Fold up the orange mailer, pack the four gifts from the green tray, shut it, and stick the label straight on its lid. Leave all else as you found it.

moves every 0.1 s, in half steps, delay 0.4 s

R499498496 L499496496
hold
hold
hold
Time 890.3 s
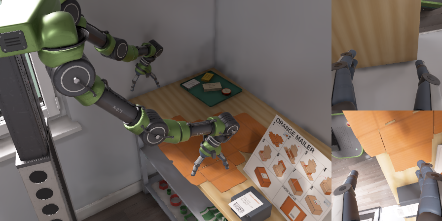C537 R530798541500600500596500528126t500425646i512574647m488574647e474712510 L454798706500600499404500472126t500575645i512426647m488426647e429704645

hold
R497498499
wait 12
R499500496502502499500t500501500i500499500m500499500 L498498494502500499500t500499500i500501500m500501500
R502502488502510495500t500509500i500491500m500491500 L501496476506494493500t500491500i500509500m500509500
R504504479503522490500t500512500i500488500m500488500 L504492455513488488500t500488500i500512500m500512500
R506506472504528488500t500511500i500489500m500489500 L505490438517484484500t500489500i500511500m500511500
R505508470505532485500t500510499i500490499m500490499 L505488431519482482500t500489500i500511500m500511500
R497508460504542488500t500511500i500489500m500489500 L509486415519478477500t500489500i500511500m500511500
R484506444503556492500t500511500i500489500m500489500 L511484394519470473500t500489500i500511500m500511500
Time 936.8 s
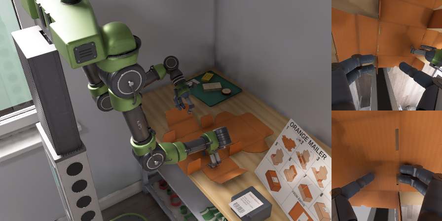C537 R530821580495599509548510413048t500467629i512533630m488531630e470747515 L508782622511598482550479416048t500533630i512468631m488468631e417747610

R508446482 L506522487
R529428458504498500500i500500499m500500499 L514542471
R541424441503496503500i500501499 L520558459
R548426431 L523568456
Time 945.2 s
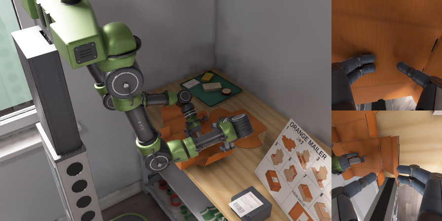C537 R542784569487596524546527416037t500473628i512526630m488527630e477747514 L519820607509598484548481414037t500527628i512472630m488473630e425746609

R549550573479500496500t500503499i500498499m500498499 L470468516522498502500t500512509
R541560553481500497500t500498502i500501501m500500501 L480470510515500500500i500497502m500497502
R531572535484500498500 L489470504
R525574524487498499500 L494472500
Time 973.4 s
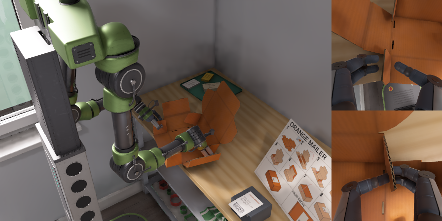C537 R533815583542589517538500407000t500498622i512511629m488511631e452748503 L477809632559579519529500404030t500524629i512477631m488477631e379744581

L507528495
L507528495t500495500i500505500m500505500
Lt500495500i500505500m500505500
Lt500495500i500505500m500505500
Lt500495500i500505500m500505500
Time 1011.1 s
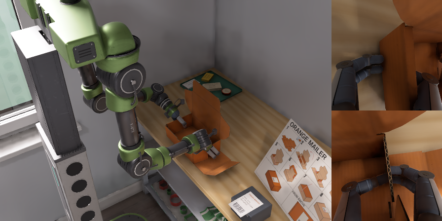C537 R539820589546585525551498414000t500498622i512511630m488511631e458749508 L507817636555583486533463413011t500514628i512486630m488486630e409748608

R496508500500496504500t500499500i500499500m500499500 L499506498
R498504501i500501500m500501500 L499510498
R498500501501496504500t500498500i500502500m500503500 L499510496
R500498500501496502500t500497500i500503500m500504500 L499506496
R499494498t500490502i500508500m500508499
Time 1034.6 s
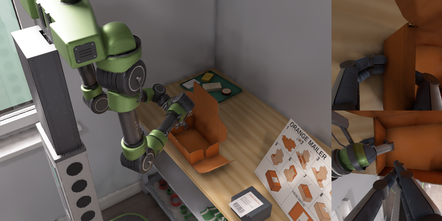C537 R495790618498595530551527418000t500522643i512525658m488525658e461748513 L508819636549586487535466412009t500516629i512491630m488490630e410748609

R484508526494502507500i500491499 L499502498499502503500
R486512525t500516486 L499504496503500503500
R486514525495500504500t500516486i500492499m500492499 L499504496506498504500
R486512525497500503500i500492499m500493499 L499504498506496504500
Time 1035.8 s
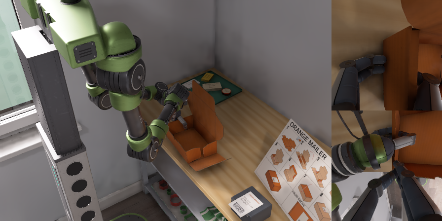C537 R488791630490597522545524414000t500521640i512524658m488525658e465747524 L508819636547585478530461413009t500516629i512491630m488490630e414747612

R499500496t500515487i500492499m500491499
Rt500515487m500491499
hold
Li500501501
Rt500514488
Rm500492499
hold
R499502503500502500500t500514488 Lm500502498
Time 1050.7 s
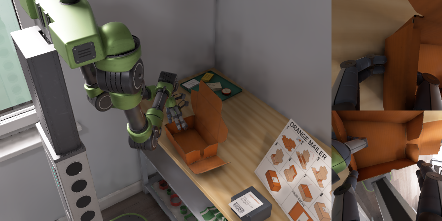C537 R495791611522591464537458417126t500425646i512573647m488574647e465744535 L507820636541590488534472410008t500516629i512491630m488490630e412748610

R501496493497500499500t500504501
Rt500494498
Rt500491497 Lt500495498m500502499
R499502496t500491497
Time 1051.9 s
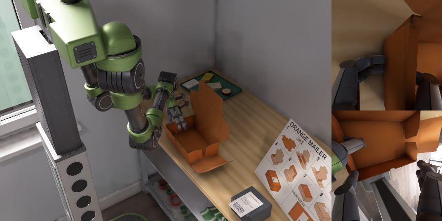C537 R496790610524589462535455418126t500425646i512573647m488574647e465744535 L508820636541590488534473410008t500515628i512490630m488490630e412748610

Lm500501500
R506538483
R506538483479502491500
hold
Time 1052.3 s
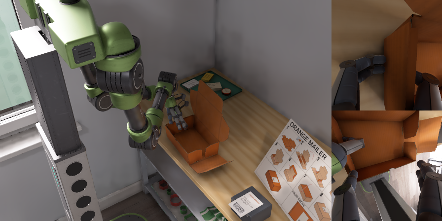C537 R496790610524589461535455418126t500424645i512573647m488574647e465744536 L507820636541590488534473410008t500516629i512490630m488490630e413747611

Rt500501500
hold
hold
R504538483t500502501
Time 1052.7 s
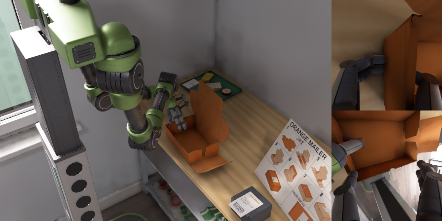C537 R496791610523590462535456418126t500424645i512573647m488574647e465744535 L507820636541590488534473410008t500516629i512490630m488490630e413748611

R504540483476504488500
R504542483474504489500
hold
R506544483474502489500
hold
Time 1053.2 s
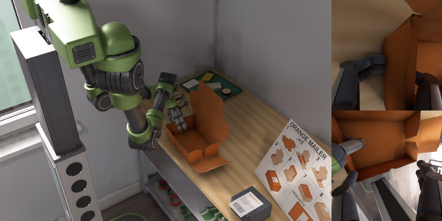C537 R496791610523590462535456417126t500424645i512573647m488574647e465744535 L507820636541590488534473410008t500516629i512490630m488490630e413748611

Rt500501501
hold
hold
hold
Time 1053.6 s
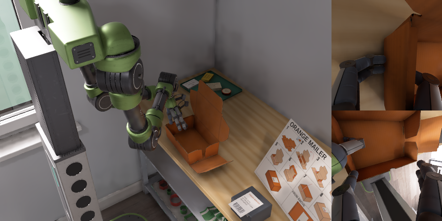C537 R496791610524590462535456418126t500425645i512573647m488574647e465744535 L507820636541590488534473410008t500516629i512490630m488490630e413748611

R505532485479504491500
R504522488484502493500 Lt500497499
R501510493490502496500
R501498497495500498500
R504480494497500497500t500501501 Lt500497498
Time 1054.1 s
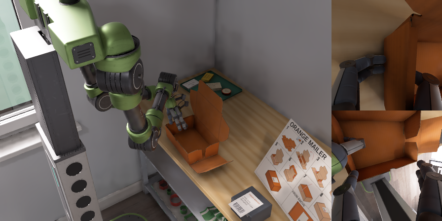C537 R496791610523590463536456417126t500425645i512573647m488574647e465744535 L507820636541590488534473410008t500516629i512490630m488490630e413748611

R508464488503500497500
R526460472525498498500
R546470454548494502500t500499500 L499500496
R565480437568490503500t500499499
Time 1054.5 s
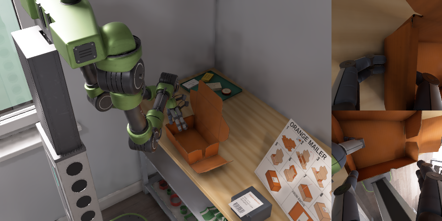C537 R497791610523590463536457417126t500426646i512573647m488574647e465745533 L508820636541590488534472410008t500516629i512491630m488490630e412748610

R571484435574490502500
R552488451556494501500
R528492474
hold
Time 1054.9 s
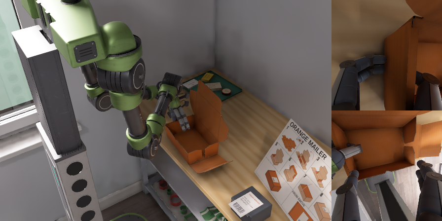C537 R503785604522596485539477411126t500425646i512573647m488574647e463748520 L507820636541590488534472410008t500516629i512491630m488490630e412748610

R502500499504500499500
hold
hold
hold
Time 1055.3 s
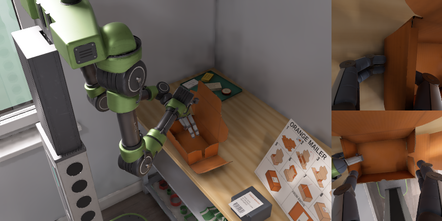C537 R510784599522597510542500409126t500425645i512574647m488574647e458749508 L508820636541590488534472410008t500516629i512491630m488490630e412748610

hold
hold
L497498497
hold
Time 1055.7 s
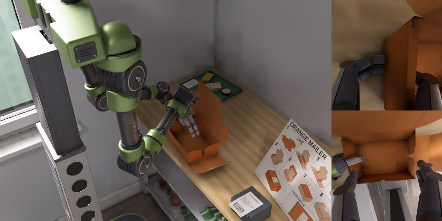C537 R510784599522597511542500409126t500425645i512574647m488574647e457749507 L508820636541590488534472410008t500516629i512491630m488490630e412748610

L497498497
hold
hold
hold
hold
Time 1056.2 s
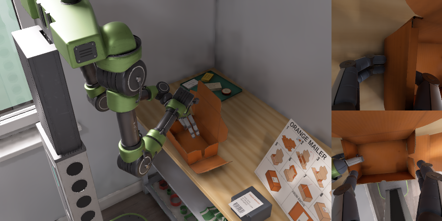C537 R510784599522597510542500409126t500425645i512574647m488574647e457749507 L507820636541590488534472410008t500516629i512491630m488490630e412748610

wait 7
R510500483504498499500t500504500i500497500m500497500 L497498499504498499500
R523500467506498498500t500512500i500488500m500488500 L497496499509498496500
R533500454509498496500t500512500 L497496497513496495500
R536500451509498496500t500511499i500489499m500490499 L497496497513496495500
R536502451510496494500t500511499i500489499m500490499 L497496499513496495500
R536502451509496494500t500512500i500489500m500489500 L497496499513496495500
R536502451509496494500t500513500i500488500m500489500 L499496498515496494500
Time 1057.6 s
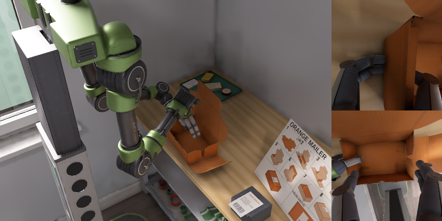C537 R512784596523597513542502409118t500432646i512566647m488567648e456749505 L507820636542590491534475410008t500516629i512491630m488490630e410748608

R536502451509498496500t500513498i500487498m500488500 L499496498515496494500
R536502451511498496500t500512493i500488494m500489496 L497496499514496492500
R536502449510498494500t500513487i500487488m500488491 L497496499514496492500
R536502451509498494500t500511486i500489486m500487485 L497496499515496494500
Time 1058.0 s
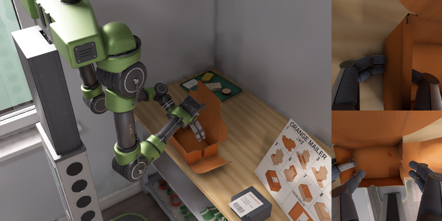C537 R519784588525595519544506411091t500446645i512553646m488554647e452748502 L507820636545589499536481409008t500515628i512491630m488490630e406748606

R536500451509498494500t500503500i500498500m500497499 L497496499513496495500
R536502451509496496500t500511497i500493498m500492497 L499496498513494495500m500502499
R536502451509496496500t500501499i500500499m500499499 L499496498512494493500t500499500
R534504450509498496500t500510493i500492494m500492495 L497498497513496495500
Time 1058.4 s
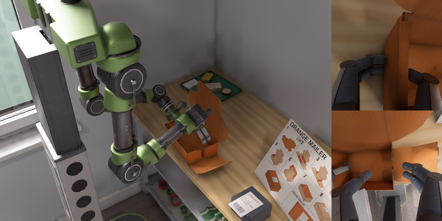C537 R525785580527593525546510412059t500462637i512536639m488539641e448748501 L507819636548587507538487408007t500515628i512491630m488490630e403749603

R534504450509498496500t500514491i500489494m500488494 L497498499511498496500
R531506449507498497500t500497498i500501497m500501496 L497496499509498496500m500501500
R530506447506496500500t500493500m500503497 L499498498i500501500
R529508448507496501500t500489502m500507498 L499498498504498499500m500499500
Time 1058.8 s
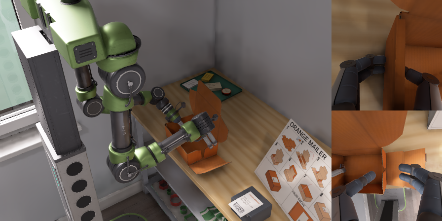C537 R532785572528591531548514413045t500469633i512531634m488532636e447748503 L507819636550585515540493409007t500515628i512491630m488491630e400749601

R528510446507496501500i500504500 L500500500504498499500
R528510446507498501500 Lt500499500i500500499
R525512445505498502500m500501500
R523512445506496504500
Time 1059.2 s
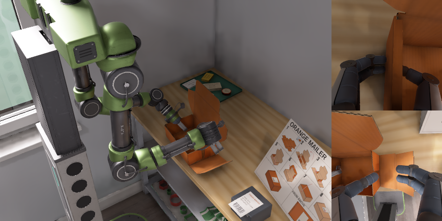C537 R537786563529589536550518415043t500470629i512529631m488530631e448748505 L507818636552583520541496409007t500515629i512491630m488491630e398749601

R525512445506496504500
R524512447506496504500 Lt500498499i500501500
R523514450506496504500 Lm500501500
R521520457506496504500 L497500499501498497500
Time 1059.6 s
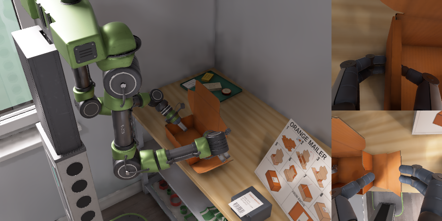C537 R542788554527588540551522417048t500467629i512532631m488532630e451749506 L507819636552583521541497409008t500516629i512491630m488490630e398749601

R517528463508496503500 L497502499503498497500
R512536471 L497504499507498495500
R508544477505498502500 L499506498507498495500t500499499
R507548484506496504500 L497508499508498493500m500499500
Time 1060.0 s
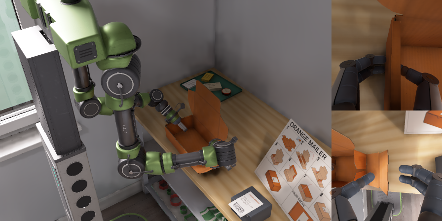C537 R546791545523586544553527419048t500467629i512532631m488532631e457749507 L507819636552583521541497409008t500515629i512491630m488491630e398749601

R506548487508496503500 L497510499508496493500
R503534492 Lt500499500
L497512497
Lt500498499m500501500
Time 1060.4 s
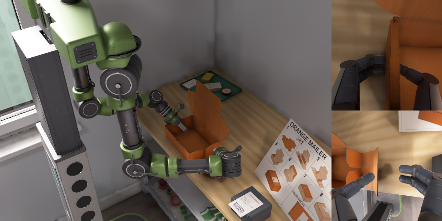C537 R549797541521585548554531421048t500467629i512532631m488532631e461749507 L507819636553581523542498409007t500516629i512491630m488491630e397749600

hold
hold
hold
hold
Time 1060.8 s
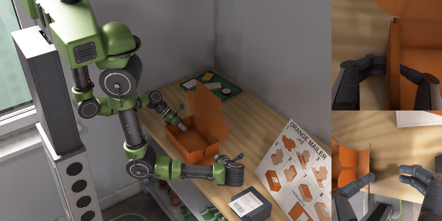C537 R550802540519584551554534423048t500467629i512532631m488532631e464748506 L507819636554581524543499410008t500516629i512491630m488490630e397749600

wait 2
R505522507500498500500 Lt500499500
R510546513500496500500
R509556522501494502500
R506548530503492501500
R491522542505492502500 Lm500499501
R477494556508492503500
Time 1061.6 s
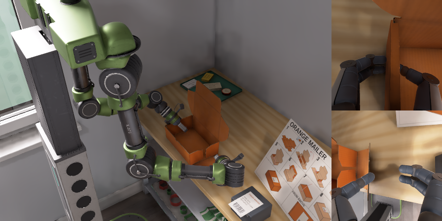C537 R550804540519584551555534424048t500467629i512532631m488532631e465748506 L507819636554581524543499410008t500516629i512491630m488491630e397749600

R467476567510494504500
R463470573511494506500t500499501
R463472573514494507500 Lt500499500
R461474574514492507500
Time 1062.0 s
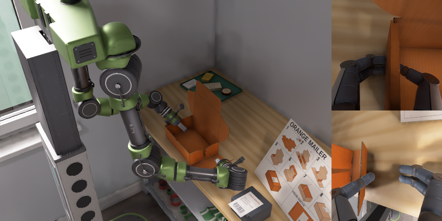C537 R550811546516583554558536427048t500467629i512532631m488532631e468748507 L507819636554581524543499410008t500516629i512491630m488491630e397749600

R461478576516492509500
R461480576516492507500
R460486577514494507500
R458492577510496504500 Li500499500
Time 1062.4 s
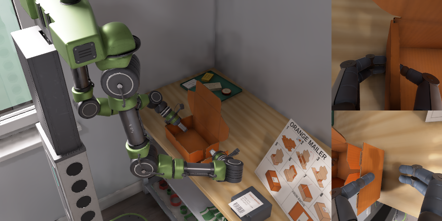C537 R544806558510580560559544432048t500467629i512532631m488532631e465748508 L507819636554581524543499410008t500516629i512491630m488490631e397749600

R458498577504498500500
R458504573497502497500t500499501
R461510563486508493500
R463518554478514483500 Lt500497500i500497500m500497500
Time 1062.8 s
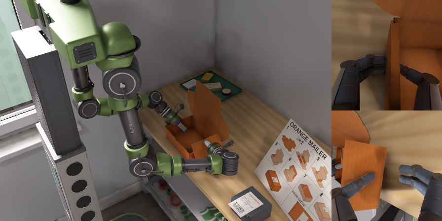C537 R538803571504575566559551438048t500467629i512532631m488532631e464748508 L507819636554581524543499410008t500516630i512491630m488490631e397749600

R474526536474520472500 Lt500496500
R484520519481516473500 Lt500496500m500498500
Lt500496499
R500502500497504493500 Lt500496499
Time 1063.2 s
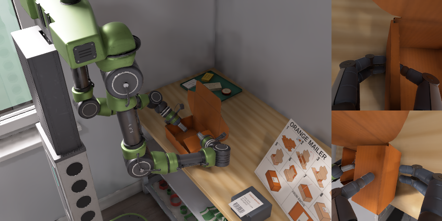C537 R531804583507577564559548435049t500467630i512532631m488532631e458749507 L507819636554581524543499410009t500516630i512490630m488490631e397749600

R502502499499502496500 L497512497507498495500t500495498
Rt500501500
Rt500501499
Lt500495498
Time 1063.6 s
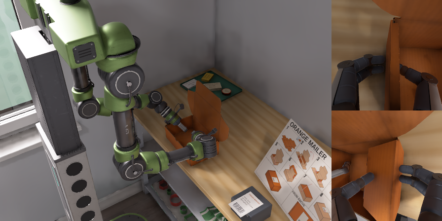C537 R529807586522581554559534426049t500466630i512532631m488532631e452749505 L507819636554581524543498410010t500515630i512488630m488488631e397749600

Rt500501499 L500500500500500500500
Rt500501500
Lt500495498
Rt500501500
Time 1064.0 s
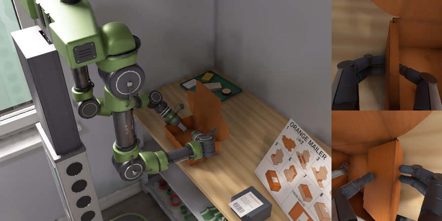C537 R529807586523581554559533426049t500466630i512532631m488532631e452749505 L507819636554581524542499409010t500515630i512488630m488488631e397749600

R497498499 L498500501
Rt500501500 Lt500496497
R498502501496502495500
R506522509480518471500 L500506500507496495500
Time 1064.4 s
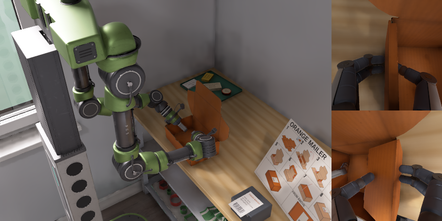C537 R529807586523581554559533426049t500467629i512532631m488532631e452749504 L507819636554581522541498409008t500513630i512488630m488488631e397749600

R510536515464534448500 L501512502510494492500
R510528513469532450500 L498514501510494494500
hold
R505500502496506484500
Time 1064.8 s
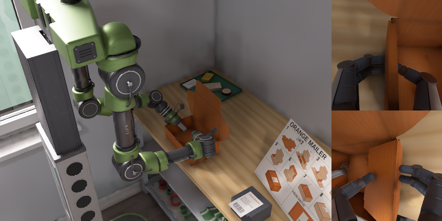C537 R529807586525582552558531425048t500467629i512532631m488532631e451748504 L507819636554581523541498409008t500513630i512488630m488488631e397749600

L499514498
R501500502499500498500
hold
R500500500
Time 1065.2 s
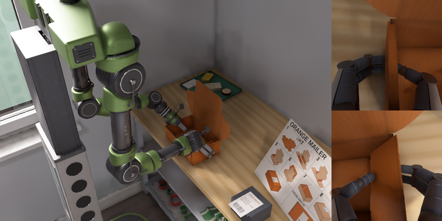C537 R531811588550579534550505414048t500467629i512532631m488532631e448748500 L507819637554580526543500410009t500514630i512488630m488488631e397749600

hold
hold
Rm500499500
R502502499i500499500
